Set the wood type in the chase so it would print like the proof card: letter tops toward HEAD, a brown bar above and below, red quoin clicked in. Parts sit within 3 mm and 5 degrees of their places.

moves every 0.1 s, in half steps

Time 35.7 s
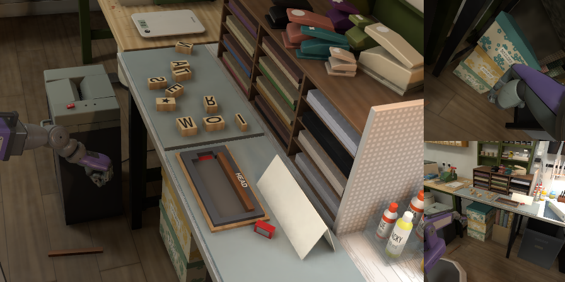C538 R440796568511599489594493535000t516542622i517554620m506535581r492530571l483531563e391738547

hold
Ri500497499
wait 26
Ri500498500
Rt499496501i500509502m500502504
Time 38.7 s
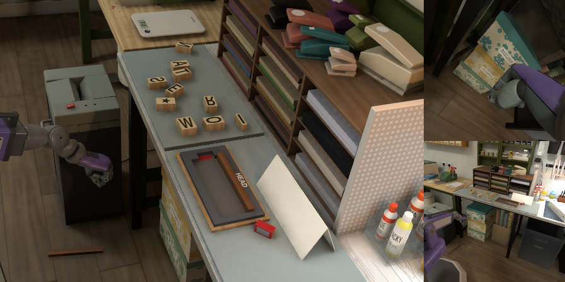C538 R440796568511599489593493535000t516542622i517554620m506535580r492530571l483531563e391739547

Rt498479504i500524503m499516527r499500501l500500501
Rt498458502i503537501m499545541r499501503l500500502
Rt499457500i504536498m500565536r499502505l500500504
Rt501467496i506523497m501548517l500500505
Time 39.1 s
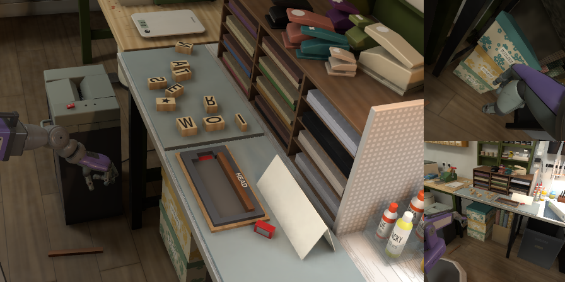C538 R440796568511599489593493535058t514508626i519589623m505573621r491530574l482531565e391739547

Ri505514497m501526503r500501503
Rt500492498i503508498m501512499r500500502l500501502
Rt500497499l500501502
R500502500500498500500t500501499i500496501m500497499l500502502
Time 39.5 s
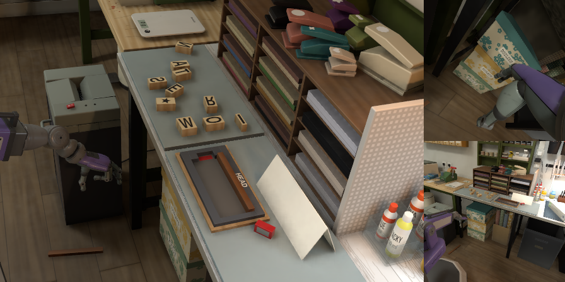C538 R440796568511599489593493535093t515491622i524603619m506603623r491531578l482531569e391739547

R496508500500494500500t500506500i500491503m500491500
R492518503502490502500t500509500i500490503m500489500
R485532508502482502500t500510500i500492502m500490500
R479548512502474502500t500511500i500492502m500489500
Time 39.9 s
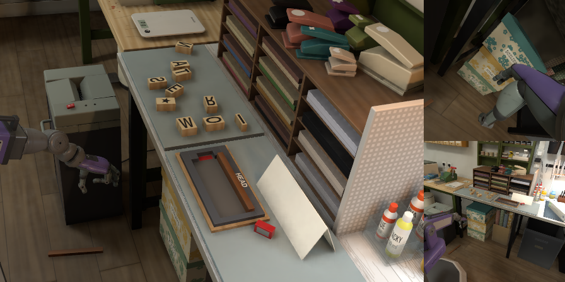C538 R439800569511599490590494543078t515499622i524593622m506592623r491531578l482532570e391742546

R473562515502470504500t500511500i500491501m500489500
R470572517502466504500t500511500i500490500m500489500
R468576518502464504500t500508500i500490500m500489500
R468578518502466504500t500507500i500490500m500495500
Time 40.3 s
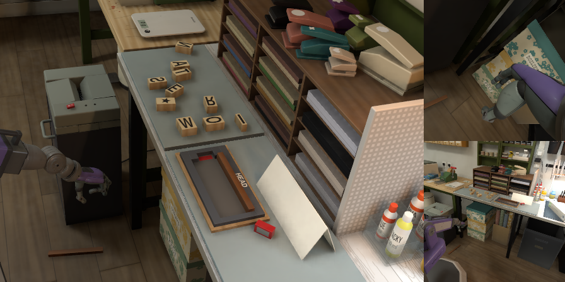C538 R432816573511599494577495564053t515512622i524581623m506578623r491531578l482532570e390754543

R466580520502466504500t500506500i500496500m500496500
R466580522503464506500t500507500i500496500
R464582522503464506500t500500499i500497499m500496499
R464584520503464506500t501516496i499487498m500488497r500499497l501499498
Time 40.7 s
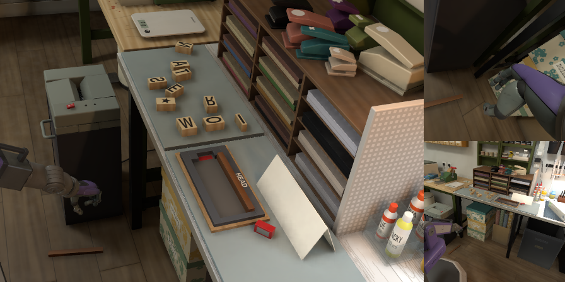C538 R425834578509600498558496581041t515519622i523575623m506574623r491531578l482532570e390770543

R464586520501464506500t500498500i500499500m501500500r500500499l501500501
R466586522501464506500t499499501m500503501r500500501
R468588522501464506500t499496501r500500501l500501502
R472590519500464504500
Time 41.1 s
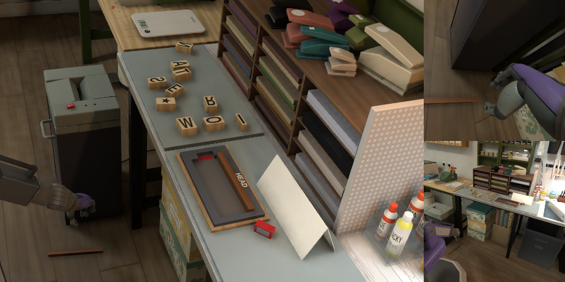C538 R417853583506600500534498594038t515520622i523573623m506573623r491531579l482532570e393787545

R473594515500464504500t500501500
R475594515501466506500
R479594512501466506500
R483596510498466504500
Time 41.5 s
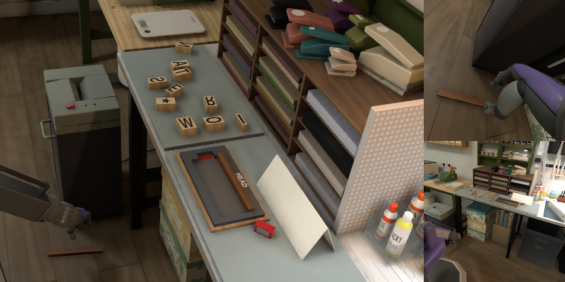C538 R412875586503600501508499600038t515521622i524574623m506574623r491531579l482532571e398806548

R489596507498466504500
R492592505498468504500
R496572502500476502500
R498552502500486502500
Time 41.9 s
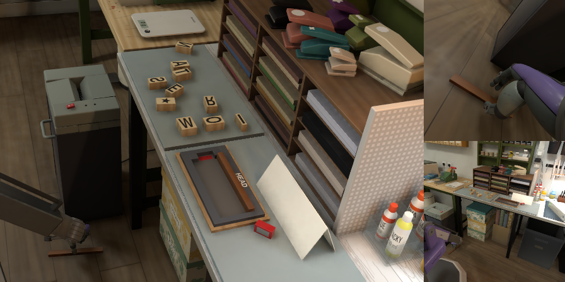C538 R410894587501600500485500599038t515521622i524574623m506574623r491531579l482532571e404825551

R498524500
R500508500500498500500
hold
hold
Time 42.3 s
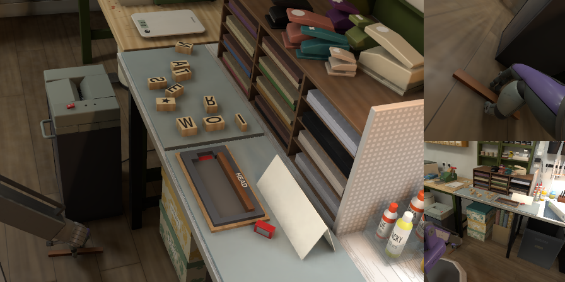C538 R410898587500600500483500598038t515521622i524574623m506574623r491531579l482532571e405829551

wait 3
R500498502
hold
hold
R504502500502500500500
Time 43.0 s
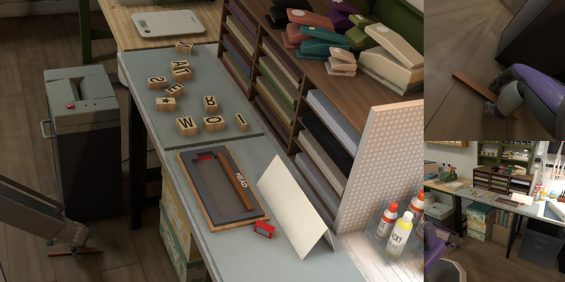C538 R410898588500600500483500598038t515521622i524574623m506574623r491531579l482532571e405829552

R506506499506502501500
R504504500
R502500500502500500500
hold
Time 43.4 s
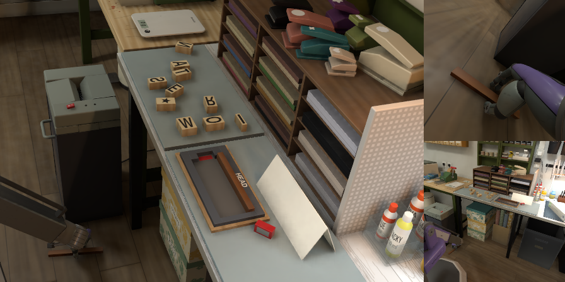C538 R411899588500600503483497599038t515521622i524574623m506574623r491531579l482532571e406830550

hold
Rt500502500i500499500m500498500
Rt500505500i500496500m500494500
hold
Rt500504500i500496500m500494500
Rt500504500i500496500m500494500
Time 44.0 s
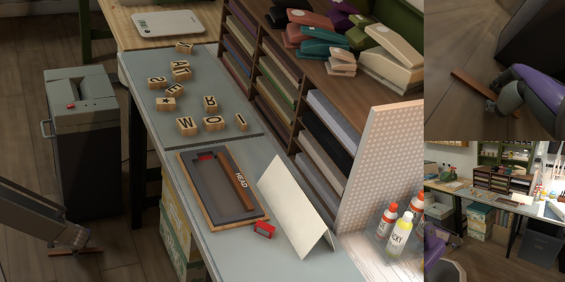C538 R411899588500600503483497599028t515526622i523570623m506568623r491531579l482532571e406830550

Rt500504500i500496500m500494500
Rt500504500i500495500m500494500
Rt500504500i500495500m500494500
Rt500502500i500495500m500497500
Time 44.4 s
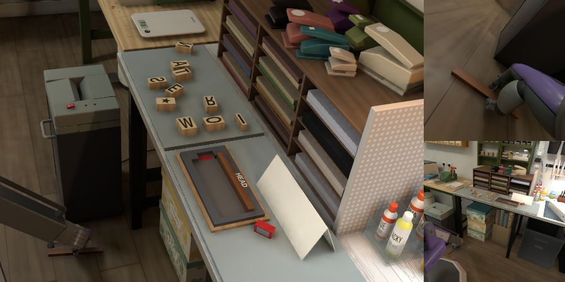C538 R411899588500600503483497599019t515529622i524564623m506561624r491531579l482532571e406830550

Rt500499500i500495499m500500499
Ri500496499
Rt500503499i500501500m500497499
Rt501512497i500498500m500493498r500500498l501500499
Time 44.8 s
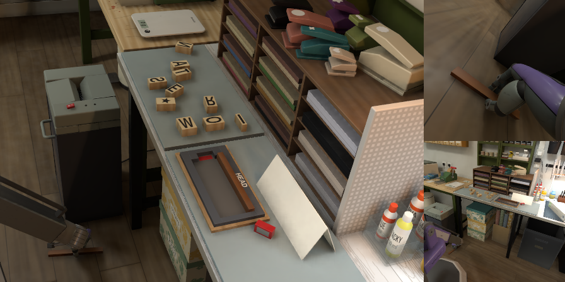C538 R411899588500600503483497599018t515528622i524561622m506561623r491531579l482532571e406830550

Rt501518494i499495499m500491497r500499496l501499496
Rt502520493i498491498m499489496l502499496
R498494500m499489495r500499496l502499496
R498488500t501518494i499491498r500499496l502500496
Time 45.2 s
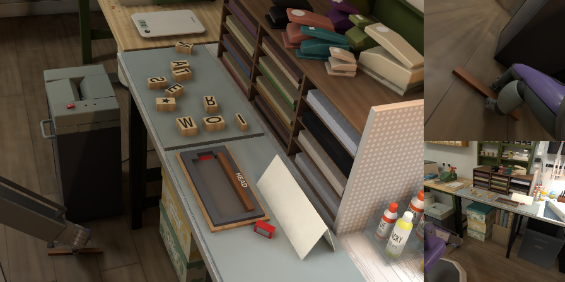C538 R411898588500600503483497599015t516530622i523561622m506560623r491530575l483531566e405830550

R500482500r500499496l501499496
R500478500r500499496l501499496
R500476500r500499496l501499496
R500476500
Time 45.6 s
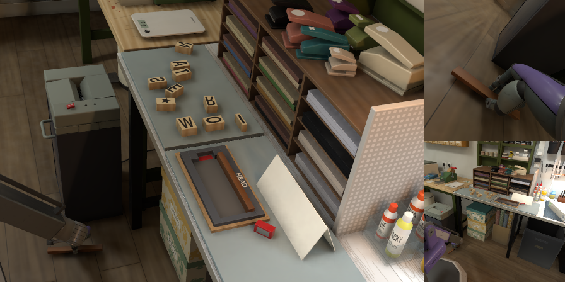C538 R410894588500600503483497599015t515530622i524560622m506560623r492529571l484530561e405826550

Rr500499496l500500497
R500496500
Rr500500496
hold
R502496500r500500497l500501499
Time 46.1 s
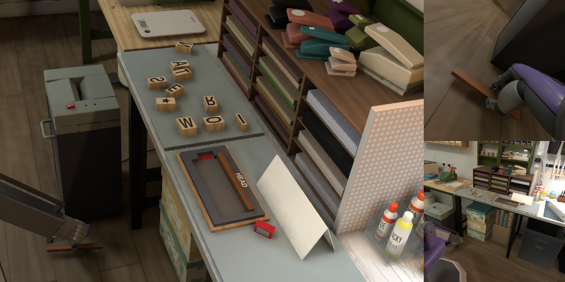C538 R411893588500600503483497599015t515530622i524560622m506560623r492528567l483530558e405825550

R504482500500506500500
R508466499500514500500r500500497
R514448498500522500500
R520434498500528500500
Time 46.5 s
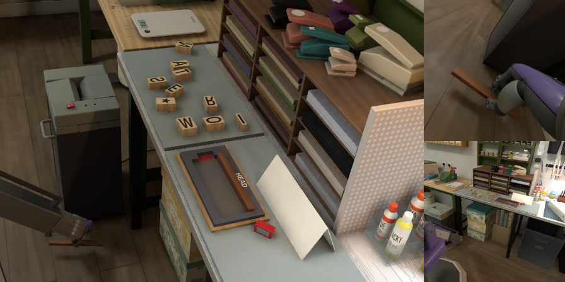C538 R413884587500600503496497600015t515530622i524560622m506560623r492528565l483531556e404818549

R522422500500532500500
R524416499500536500500
R524414499502536500500
R524416499502536500500
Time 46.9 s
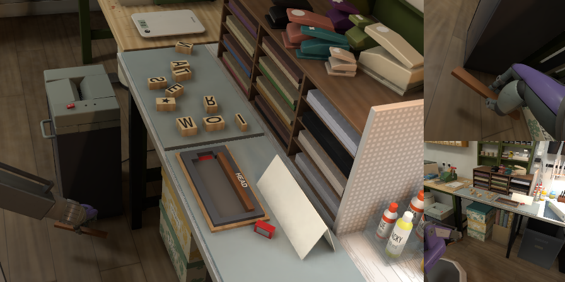C538 R418866587500600503522497597015t515530622i524560622m506560623r492528565l483531556e401802548

R524414499500536500500
R524414499500536498500
R526414499500536498500
R526416497500536500500
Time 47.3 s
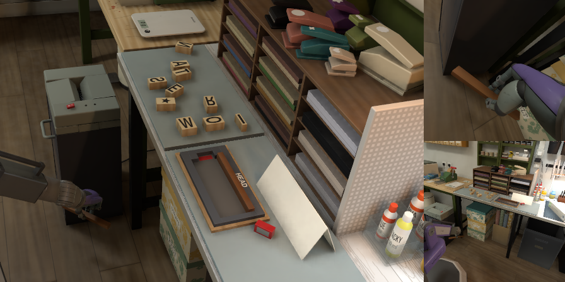C538 R424848587502600503548497588015t515530622i524560622m506560623r492528565l483531556e397785548

R524416499500538500500
R524414499500538500500
R524416499500536500500
R524414499500538500500
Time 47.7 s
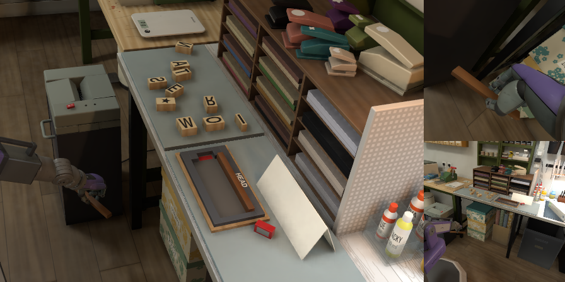C538 R429829587502600502570497571015t515530622i524560622m506560623r492528565l483531556e395768550

R524416499500538500500
R524416497502536498500
R526416497500536498500
R524418497500536500500
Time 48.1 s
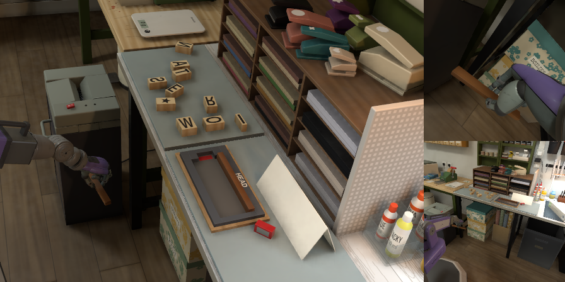C538 R435811586503600502587497549015t515530622i524560622m506559623r492528565l483531556e393752554

R522424500500534500500
R520432500500530500500
R514450498500520500500
R510466499
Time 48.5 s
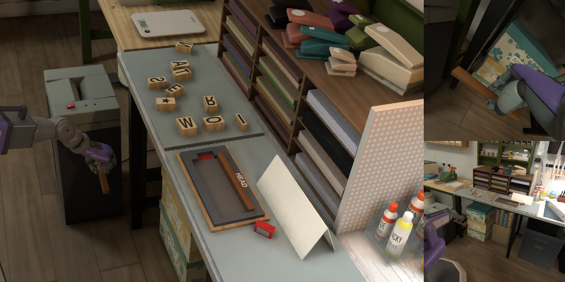C538 R438798586503600501595497532015t515530622i524560622m506559623r492528565l483531556e394740558

R504484500500502498500
hold
hold
hold
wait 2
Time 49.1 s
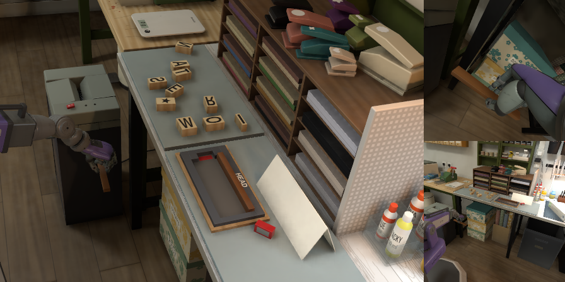C538 R439797586504600501595496532015t515530622i524560622m506559623r492528565l483531556e394739558

R500494498
R500488498
R500482500e502484500
R500476500e502476502
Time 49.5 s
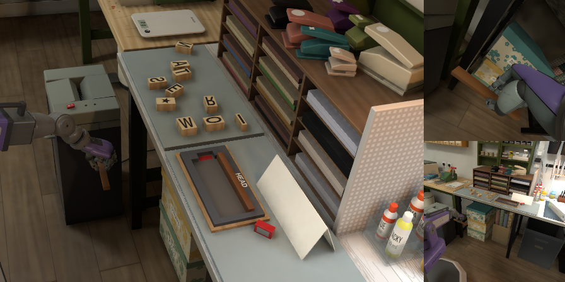C538 R439794586504600501595496532015t515530622i524560622m506559623r492528565l483531556e394737558

R500470500e502470500
R500464500e502464500
R500460498e502460500
R500454498e500456500
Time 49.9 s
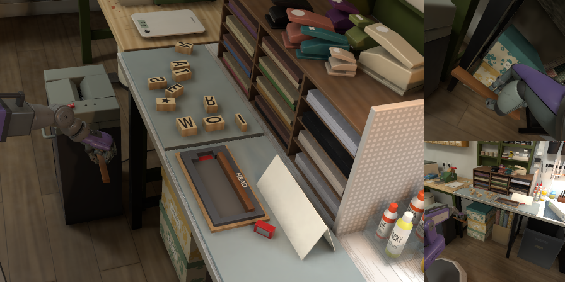C538 R439786586504600501595496532015t515530622i524560622m506559623r492528565l483531556e394730558

R500448500e500450498
R500448500e502450500
R500456498e502456500
R500462498e502462500
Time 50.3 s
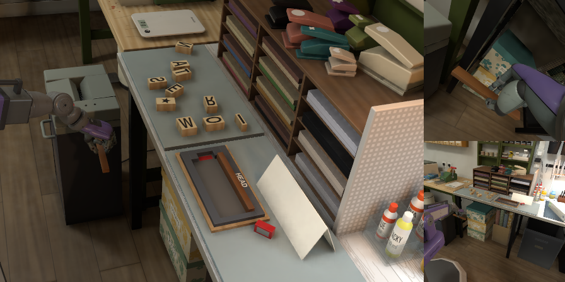C538 R439777586504600501595496532015t515530622i524560622m506559623r492528565l483531556e394720558

R500464500e502464500
R500458500e502458502
R500458498e502458500
R500462498e500464498
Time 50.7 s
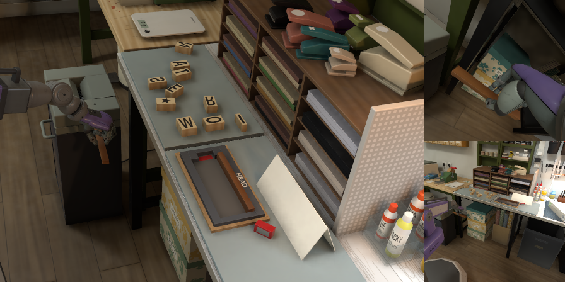C538 R439767586504600501595496532015t515530622i524560622m506559623r492528565l483531556e394711558

R500460498e502460500
R500462500e502462502
R500464500e502464500
R500458498m499489495r500501498e500458500
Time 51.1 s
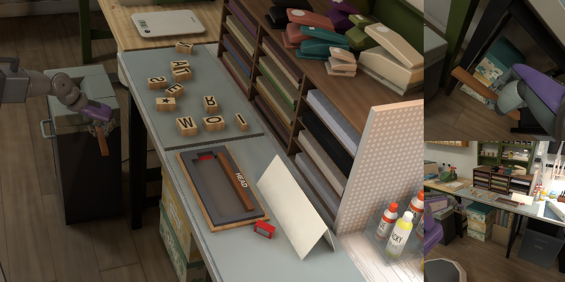C538 R439759586504600501595496532015t515530622i524560622m506559623r492528565l483531556e394703558

R500454498e500456500
R500458498e500460500
R500466500e502466500
R500460500e500462500
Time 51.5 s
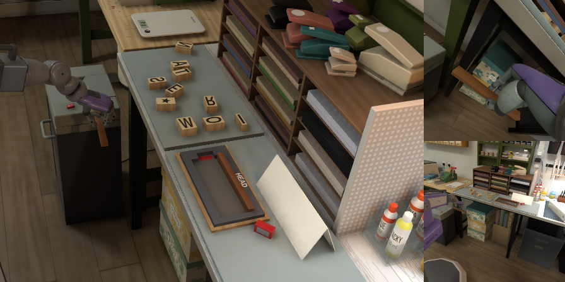C538 R439751587504600501595496532015t515530622i524560622m506559623r492529564l483531556e394694558

R500454498e500456500
R500458498e500460500
R500466498e502466500
R500466498e500466500
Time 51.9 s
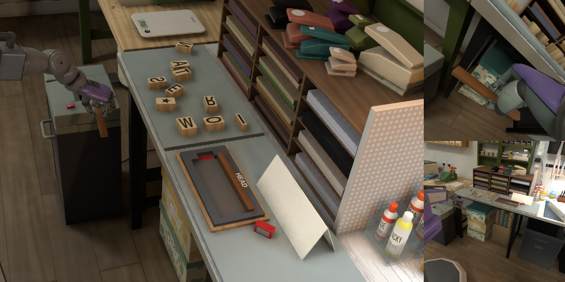C538 R439742586504600501595496532015t515530622i524560622m506559623r492529564l483531556e394686558

R500460498e502460500
R500462500e502462500
R500460500e502460500
R500454498e500456500
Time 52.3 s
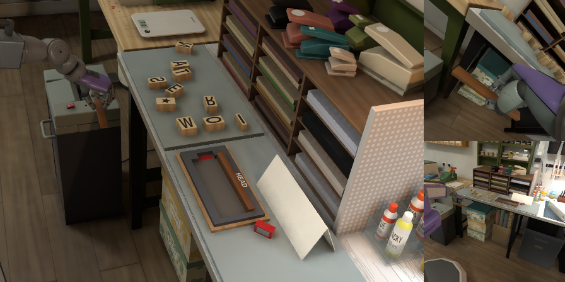C538 R439733587504600501595496532015t515530622i524560622m506559623r492529564l483531556e394678558

R500458498e500460500
R500464498e500464500
R500458498e500458500
R500454498e500456500
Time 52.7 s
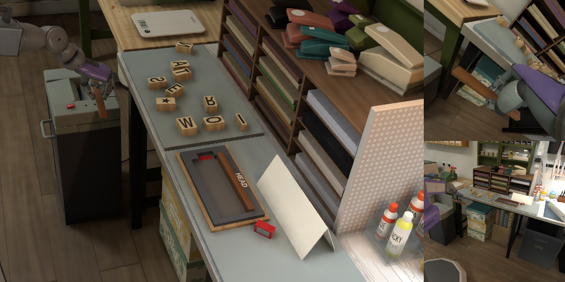C538 R439724586504600501595496532015t515530622i524560622m506559623r492529564l483531556e394669558

R500458500e500460500
R500458500e500460500
R500454498e500456500
R500460498e500460500
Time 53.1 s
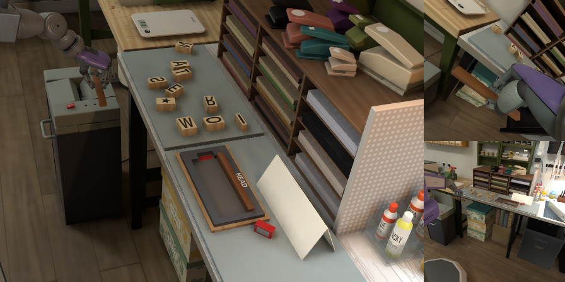C538 R439715586504600501595496532015t515530622i524560622m506559623r492529564l483531556e394659558

R500460498e500460500
R500456498e500456500
R500454498e500456500
R500458498e500460500
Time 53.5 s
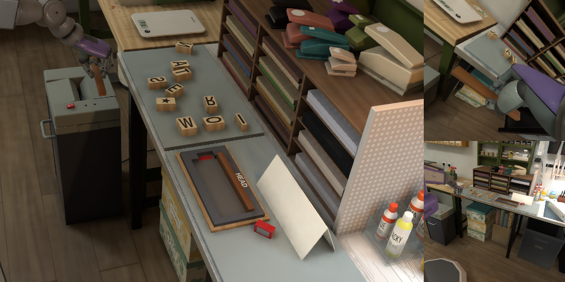C538 R439706586504600501595496532015t515530622i524560622m506559623r492529564l483531556e394650558

R500462498e500462500
R500464498e502464500
R500466498e500466500
R500470498e500470500
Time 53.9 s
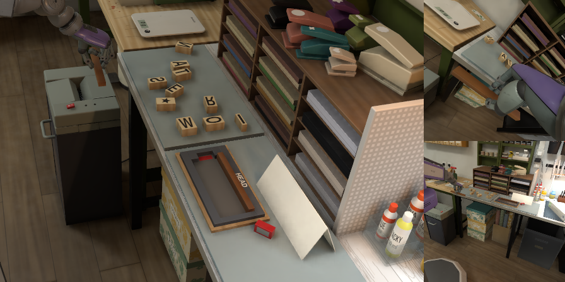C538 R439699586504600501595496532015t515530622i524560622m506559623r492529564l483531556e394643558

R500478498e502476502
R500484498
Re500492500
hold
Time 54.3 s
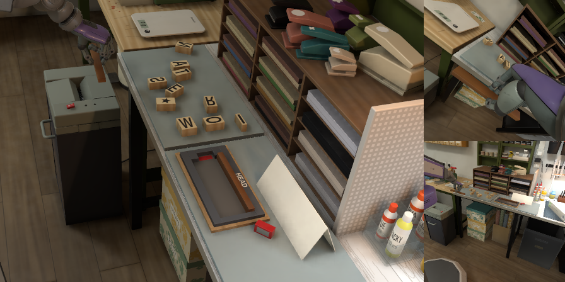C538 R439697586504600501595496532015t515530622i524560622m506559623r492529564l483531556e394639558

hold
hold
hold
B501500500
Rt501518494m500488494 B509500500
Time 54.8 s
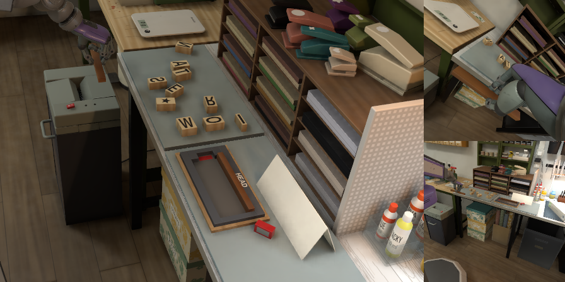C538 R439697587504600501595496532015t515530622i524560622m506559623r492529564l483531556e394639558

B522501500
B535501500
B545501500
B550502500
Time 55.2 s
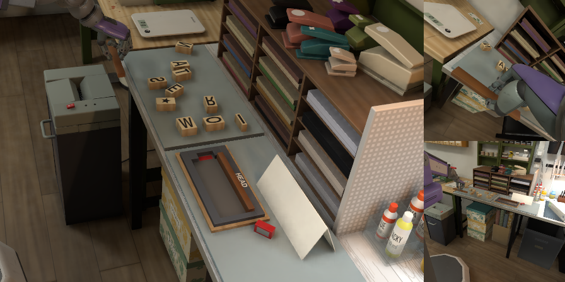C538 R453697595504600501595496532015t515529622i524559622m506559622r492529564l483531556e406639565

B550502500
B545501500
R498496498 B537501500
B524501499
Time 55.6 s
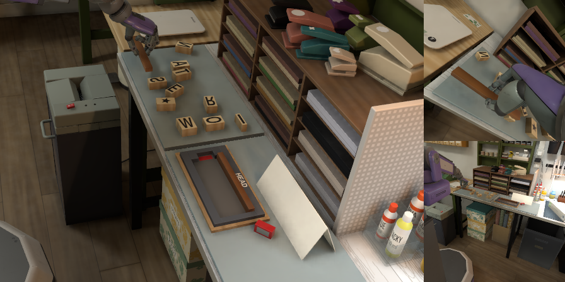C538 R469697605503600501595496532015t515529622i524559622m506559622r492529564l483531556e423639576

hold
hold
hold
hold
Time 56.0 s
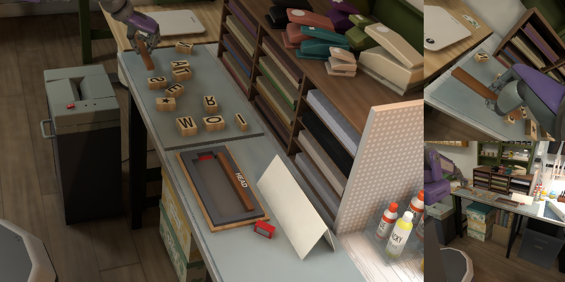C538 R469696605504600501595496532015t515529622i524559622m506559622r492529564l483531556e424639577

hold
hold
hold
R511500505
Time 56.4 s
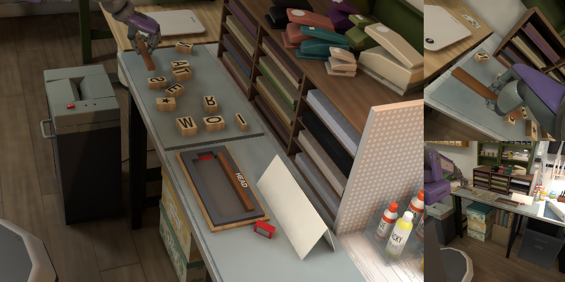C538 R470697605504600501595496532015t515529622i524559622m506559622r492529564l483531556e425639577

R524504516500498502500
R537512524500496504500
R543518527501496506500
R535528522501496506500
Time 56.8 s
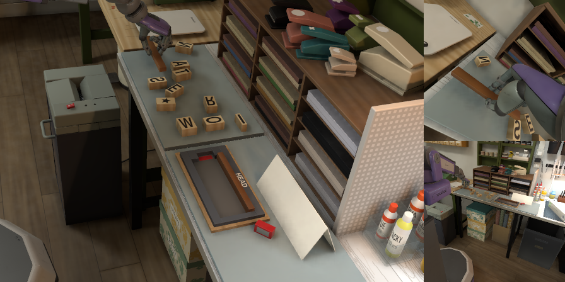C538 R478700611500600501594500534015t515529622i524559622m506559622r492529564l483531556e433642582

R522536514500496504500
R511534505
R502526500500498500500
R500514498
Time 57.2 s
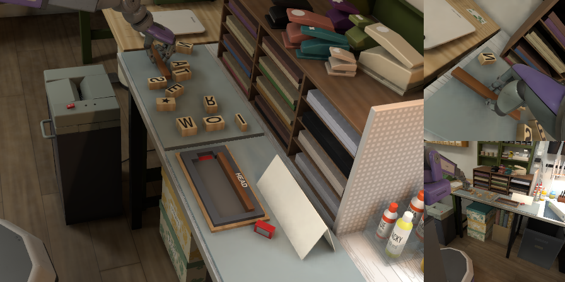C538 R480708612499600501593501536015t515529622i524559622m506559622r492529564l483531556e438648584

R500504498
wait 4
Ri499494498m499489495
hold
hold
Rt501510497i499497499m500495498r500500499
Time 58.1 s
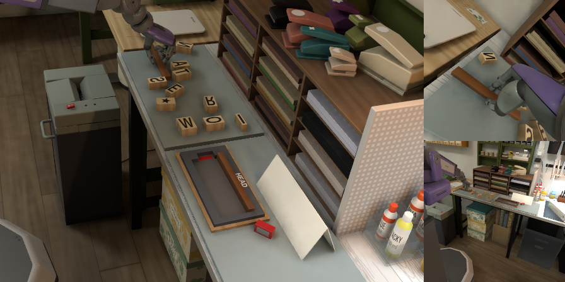C538 R480708612499600501593501536015t515529622i524559622m506559622r492529564l483531556e438648583

Rt500499500i500499500m501500500r500499500l500499500
Ri500501500m500501500r499500500l499500500
Rr500501500l500501500
Rt500500499i500502501m500501500r500501500l500501500
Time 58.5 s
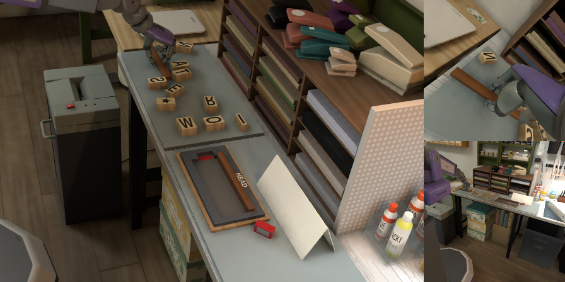C538 R480708612499600501593501536019t515527623i524561622m506561623r492529564l482531556e438648583

Rm500501500l501500500
Rt500496500i500505501m500505500l501500501
Rt500494500i500510500m500509500r500499505l501499506
Rt500496500i500509500m500509500r500500506l500499508
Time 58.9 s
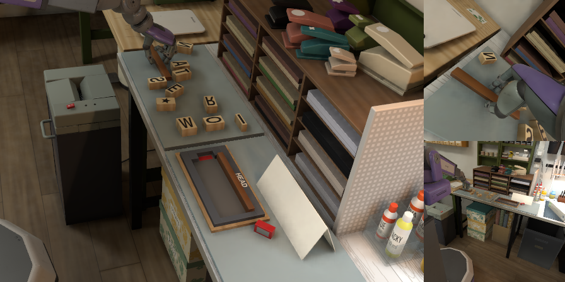C538 R480708612499600501593501536030t515523622i524568624m507567623r492529567l483531559e438648583

Rt500499500i500505500r499500504l500500506
Rt500502500r499500503l499501508
Rr499501503
Rr500501503
